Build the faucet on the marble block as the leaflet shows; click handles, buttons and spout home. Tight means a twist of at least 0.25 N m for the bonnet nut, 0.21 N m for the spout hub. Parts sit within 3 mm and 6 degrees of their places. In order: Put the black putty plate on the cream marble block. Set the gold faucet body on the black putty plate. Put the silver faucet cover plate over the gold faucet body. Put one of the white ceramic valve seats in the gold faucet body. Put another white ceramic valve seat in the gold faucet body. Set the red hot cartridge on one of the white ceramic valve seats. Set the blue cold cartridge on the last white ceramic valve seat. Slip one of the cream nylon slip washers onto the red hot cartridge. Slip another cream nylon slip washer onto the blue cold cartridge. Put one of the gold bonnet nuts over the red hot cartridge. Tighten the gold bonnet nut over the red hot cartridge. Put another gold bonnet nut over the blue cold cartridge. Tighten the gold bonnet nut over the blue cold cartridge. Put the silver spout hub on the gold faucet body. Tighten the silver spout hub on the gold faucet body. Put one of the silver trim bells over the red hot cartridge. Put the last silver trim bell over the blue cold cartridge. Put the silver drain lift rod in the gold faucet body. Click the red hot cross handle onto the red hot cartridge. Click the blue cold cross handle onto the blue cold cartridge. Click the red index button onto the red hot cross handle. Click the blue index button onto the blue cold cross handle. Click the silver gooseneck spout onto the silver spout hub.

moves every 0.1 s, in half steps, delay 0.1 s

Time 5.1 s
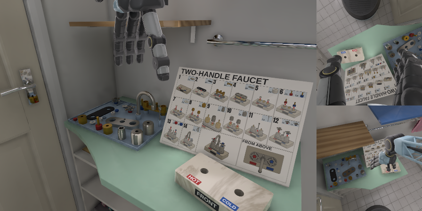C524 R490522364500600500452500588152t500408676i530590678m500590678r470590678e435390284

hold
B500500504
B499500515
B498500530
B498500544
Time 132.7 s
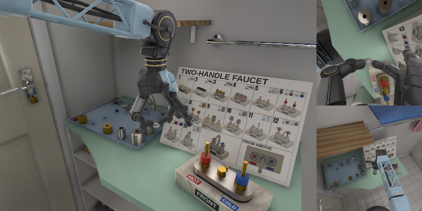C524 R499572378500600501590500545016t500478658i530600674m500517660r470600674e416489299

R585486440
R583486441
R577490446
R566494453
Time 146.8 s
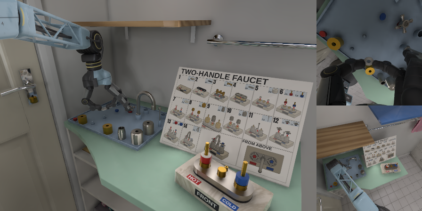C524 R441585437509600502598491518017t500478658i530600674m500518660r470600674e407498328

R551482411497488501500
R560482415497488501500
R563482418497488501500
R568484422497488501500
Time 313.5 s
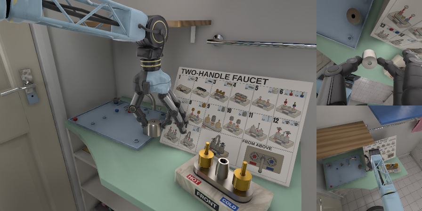C524 R499573386503600500599497486041t500467676i530598675m500532678r470597675e415491305

R566460434498464499500i500499500
R568462436498464499500
R568466436500464500500i500498501
R568468436500464500500
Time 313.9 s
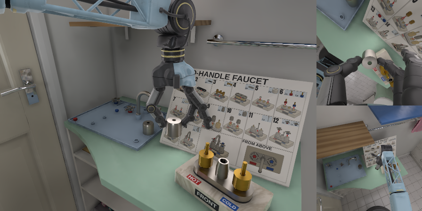C524 R513565372503600501599497514041t500467676i530596676m500532678r470595676e420491302

R562472441498466499500
R556478447498470499500
R546488456498474499500
R537498466501480498500
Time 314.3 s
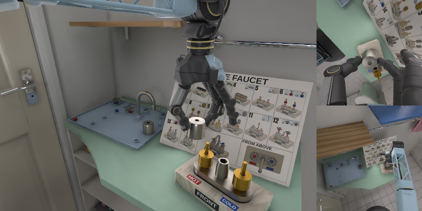C524 R526559359502600502592497538041t500467676i530595677m500532678r470595676e425492301

R522510480501488498500
R510520489
R503530497
R500534500
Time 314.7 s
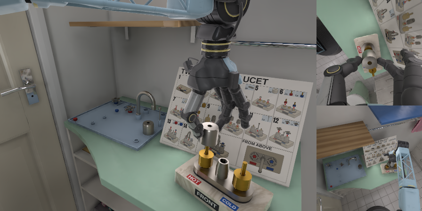C524 R530561356503600502589497545041t500467676i530595677m500532678r470595676e427492301

R500532500
R500528500
R500516500
R498506499
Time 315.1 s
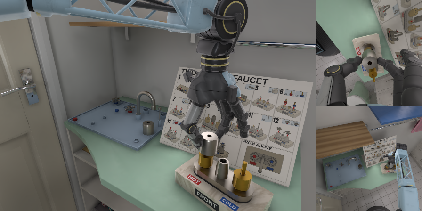C524 R531569355503600502589497545041t500467676i530595677m500532678r470595676e427493301

R498500499500498500500
hold
hold
hold
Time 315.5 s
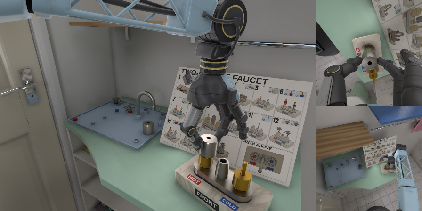C524 R530569355503600502589497546041t500467676i530595677m500532678r470595676e427493301

R499500502
R497504501
R497508501
R498508499
R500510500
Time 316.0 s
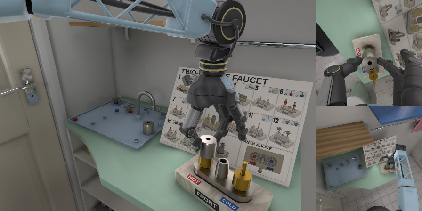C524 R530571356503600502589497546041t500467676i530595677m500532678r470595676e427492301

R500512500
R500512500500502500500
R500510500
R500510500
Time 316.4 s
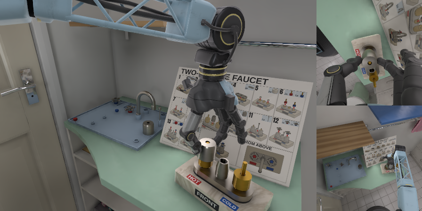C524 R530573356503600502589497545041t500467676i530595677m500532678r470595676e427493301

R500510500
R500510500
R500512500
R500512500
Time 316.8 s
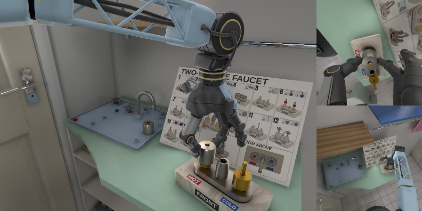C524 R530576356503600502589497545041t500467676i530595677m500532678r470595676e427493302

R498510499
R498510499
R500510500
R502512501
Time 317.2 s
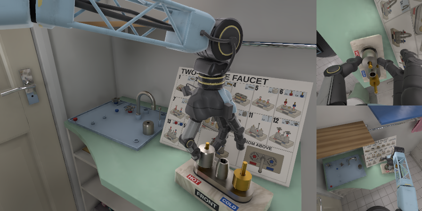C524 R530578356503600502589497545041t500467676i530595677m500532678r470595676e427493302

R501512498
R501510498
R498506499
hold
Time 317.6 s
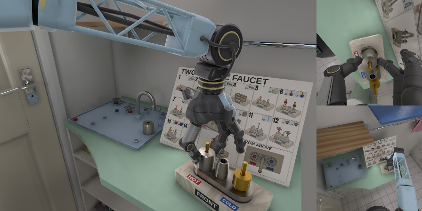C524 R530580356503600502589497545041t500467676i530595677m500532678r470595676e427493302

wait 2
Rt500506499m500490498
Rt500501500m500499500
Rt500499500m500501500
hold
Rt500499500m500501500
Rt500499500
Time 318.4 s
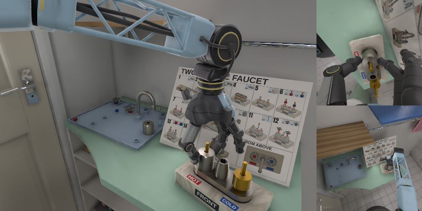C524 R530580356503600502589497545046t500465676i530595677m500534678r470595676e427493302

Rt500495500i500502499m500504500r500502499
Rt500491500i500515491m500506500r500515492
Rt500493500i500517491m500505500r500520489
Rt500496500i500516490r500520488
Rt500499500i500515489r500515489
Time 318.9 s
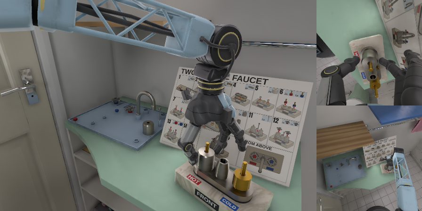C524 R530580356503600502589497545058t500458676i530610669m500539678r470611668e427493302

Ri500512490r500510492
R500490500i500509492r500506494
R500474500i500505496
R496466505501504498500r500502498
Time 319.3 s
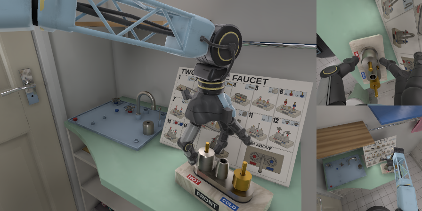C524 R530579356503600502589497545058t500458676i530622658m500540678r470623659e427493302

R493472515501510498500
R485482527501516498500
R478492535501524498500
R472496541503530497500
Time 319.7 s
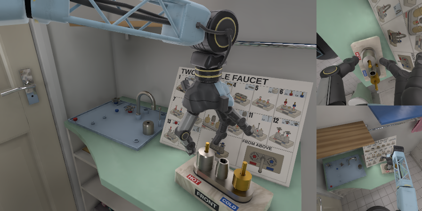C524 R528574360504600502593495536058t500458676i530624657m500540678r470625657e425492302

R470500547504534495500
R467504548504536495500
R466506552505536497500
R466506550505536497500
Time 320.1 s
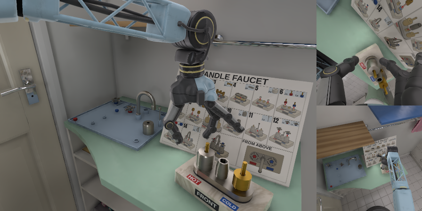C524 R521574370508600503599491510058t500458676i530624657m500540678r470625657e420492304

R466506550506536496500
R466506550508534496500
R466506550508534496500
R466506550508536496500e480500516
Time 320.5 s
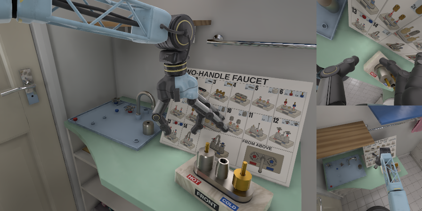C524 R515575379512599504598489486058t500458676i530624657m500540678r470625657e418491305

R466506550508536496500
R466506550508534496500
R467508548508534496500
R466508550508536496500
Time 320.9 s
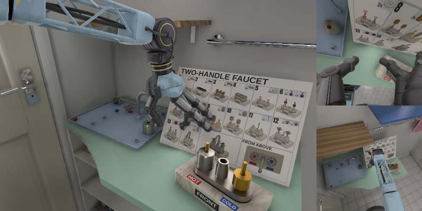C524 R507577392516598506589488456058t500458676i530624657m500540678r470625657e413492309

R466508550507536498500
R468506551509534497500
R468506551509534497500
R466508550509536497500
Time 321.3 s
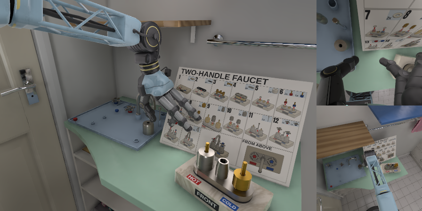C524 R501578401520598507576489436058t500458676i530624657m500540678r470625657e411492312

R466510552509536497500
R466508550509534497500
R469510549509532497500
R473514544509530497500e497506516
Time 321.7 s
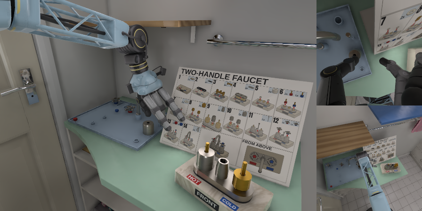C524 R492580414524597507553493415058t500458676i530624657m500540678r470625657e406494319

R475516536509524499500e503506511
R483520526506518500500e498506512
R487524519504512499500e501504511
R492520510503506499500e505502504
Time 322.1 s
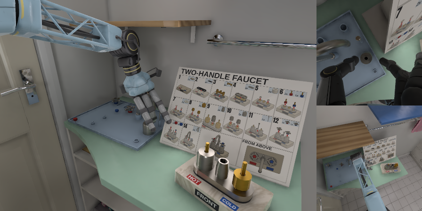C524 R488584421527596508537497407058t500458676i530624657m500540678r470625657e407496322

R497510501
hold
hold
hold
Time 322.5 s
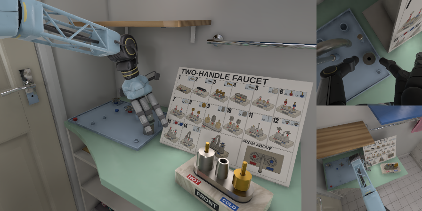C524 R487586422527596508536498407058t500458676i530624657m500540678r470625657e407496322

hold
R503510499
R503522499498502499500
R502526501
R500524500
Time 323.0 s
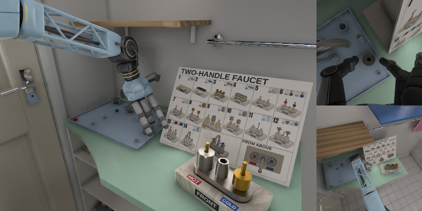C524 R488589422527596507535497406058t500458676i530624657m500540678r470625657e407496323

R501522498
R500520500
R500514500
R500508500
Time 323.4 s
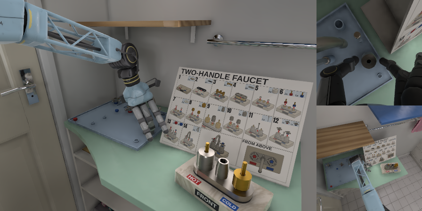C524 R488594422527596507535497406058t500458676i530624657m500540678r470625657e407497324

hold
hold
Rt500502500m500499500
Rt500505500m500495500
hold
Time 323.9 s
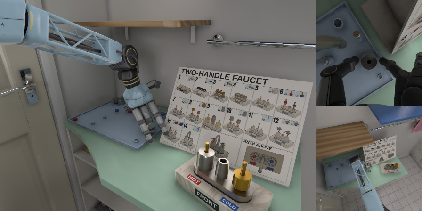C524 R488595422527596507535497406057t500459676i530624657m500540678r470625657e407497324

Rt500505500m500495500
Rt500505500m500495500
Rt500505500m500495500
Rt500505500m500495500
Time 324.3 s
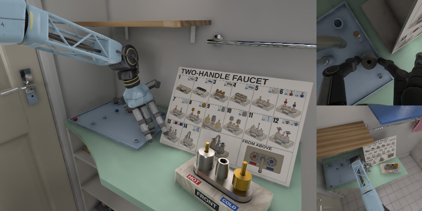C524 R488594422527596507535497406044t500465676i530624657m500532678r470625657e407497324

Rt500501500m500499500
Rt500505499i500497502m500492498r500497503
Rt500511497i500493506m500484495r500493506
Rt500514496i500492506m500479494r500493506
Ri500492506r500492506
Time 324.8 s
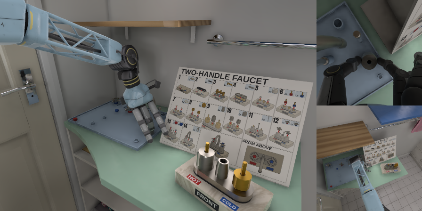C524 R488595422527596507535497406042t500466676i530620661m500531678r470620661e407497324

Rt500514496i500492506m500479494r500492506
Ri500492505r500492506
Ri500492505r500492505
R501496498i500492505r500492505
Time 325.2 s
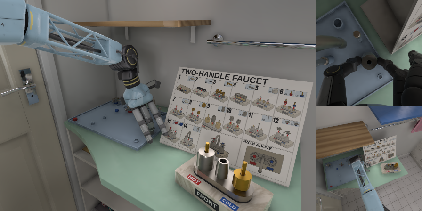C524 R488595422527596507535497406041t500467676i530610668m500531678r470611668e407497324

R501482496500498500500i500492505r500492505
R504464489500496500500i500492505r500492505
R512452470499490502500i500491504r500493503
R523446451497482503500
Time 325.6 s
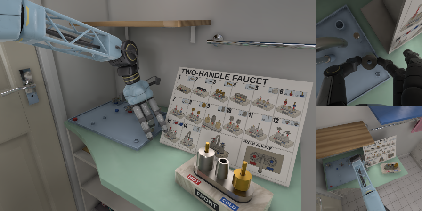C524 R488589420527596508537497407041t500467676i530600674m500531678r470601674e407496322

R535444434497474503500
R540446423497470503500i500499501r500497502
R549448417497468503500
R554450415497468503500
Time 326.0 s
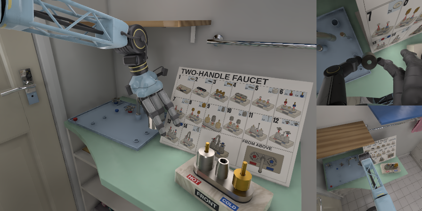C524 R496578405523597511555496417041t500467676i530595676m500531678r470597675e409492310

R559454417497468503500
R561458417497468501500
R561462417499468502500
R563464418499470502500
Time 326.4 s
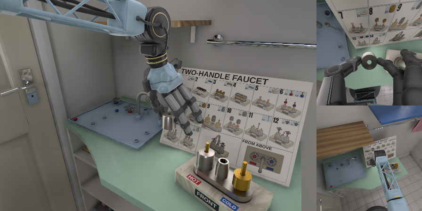C524 R510567385518597516576496435041t500467676i530595676m500531678r470595677e412489298

R566466417499470502500
R566472417500468500500
R565476414500468500500
R565478414502468501500
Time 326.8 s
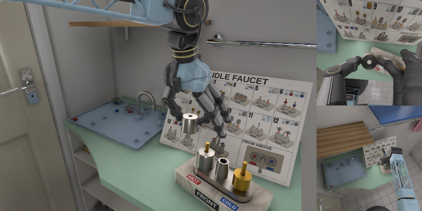C524 R524560367513597520589497455041t500467676i530595676m500531678r470595677e416489295

R567484413502468501500
R568488411503468499500
R564494416503470499500
R558498422503472499500
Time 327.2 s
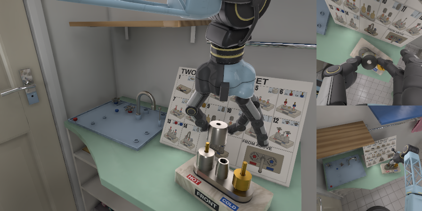C524 R538558348508597525598498478041t500467676i530595676m500531678r470595677e424490294

R549504436503476499500
R538510449503482499500
R523516468502490501500
R513524481500494500500
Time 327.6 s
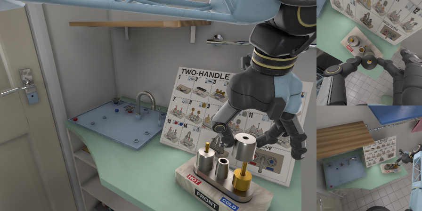C524 R546559337505596527600497492041t500467676i530595676m500531678r470595677e430492293

R504532493
R501534498
R497532501
R499530502
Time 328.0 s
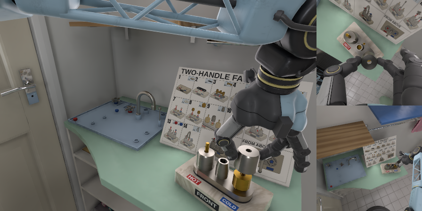C524 R547567336504596528600497494041t500467676i530595676m500531678r470595677e432493293

R500516500
hold
hold
hold
R500500500
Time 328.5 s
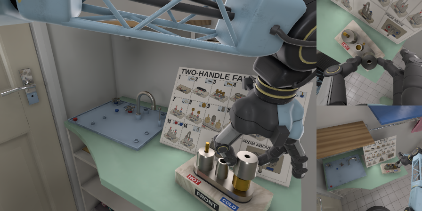C524 R547569336504596527600497493041t500467676i530595676m500531678r470595677e432493293

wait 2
R499500502
R499502502
R499506502
R497510501
R497510501
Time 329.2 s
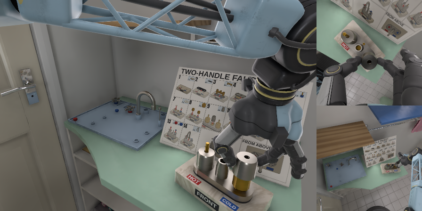C524 R547571336504596527600497493041t500467676i530595676m500531678r470595677e432493294

R500510500
R501512498
R500512500
R500510500
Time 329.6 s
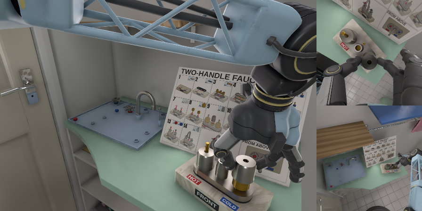C524 R547573336504596527600497494041t500467676i530595676m500531678r470595677e432493294

R500510500
R500512500
R500512500
R500510500
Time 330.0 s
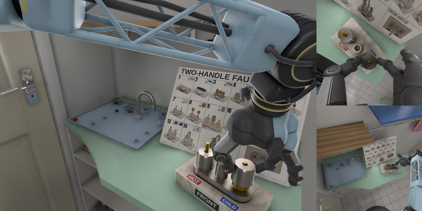C524 R547576336504596527600497494041t500467676i530595676m500531678r470595677e433493294

R498510499
R498512499
R500512500
R500510500
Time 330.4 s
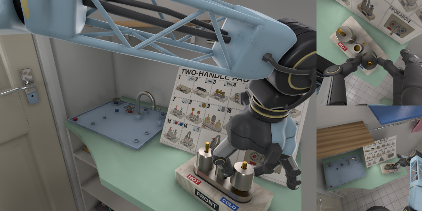C524 R547578336504596527600497493041t500467676i530595676m500531678r470595677e433493294

R500510500
R501510498
R501512498
hold
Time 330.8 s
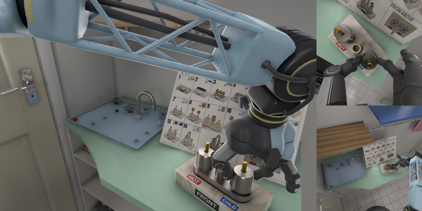C524 R547580336504596527600497494041t500467676i530595676m500531677r470595677e433493294

hold
R500500500
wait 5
Rt500507498m500490497
Rt500499500m500499500
Rm500501500
hold
Rt500499500
Rm500501500
Rt500495500i500502499m500505500r500502499
Rt500492500i500515492m500508500r500515491
